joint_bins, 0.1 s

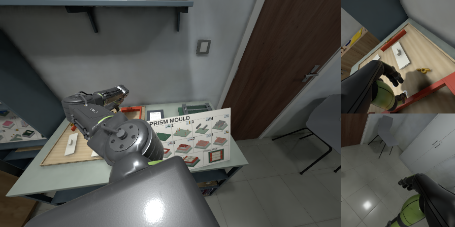R joints 128 92 -83 125 -85 97 -147, 326 -378 1212, 1 0 -100, 100 1 1, 96, tips 15 -12 123, 21 106 124, 4 106 125, -13 107 122, -28 104 102. L joints 105 124 -121 66 55 -86 117, -76 772 869, -1 0 -100, 96 -26 -1, 22, tips 15 -28 124, 23 -65 126, 7 -65 125, -10 -40 66, -21 -39 60. Torso joints 458. Base. Head 66 43. Camera 49 77 1432, 30 67 -68, 91 -41 0

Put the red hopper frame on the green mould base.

128 128 128 128 128 128 128 255 128 128 128 128 128 128 128 128 128 128 128 128 128 128 128 128 128 128 129 128 128 128 59 128 128 128 128 128 128 128 128 128 128 128 128 128 128 128 128 127 128 126 128 128
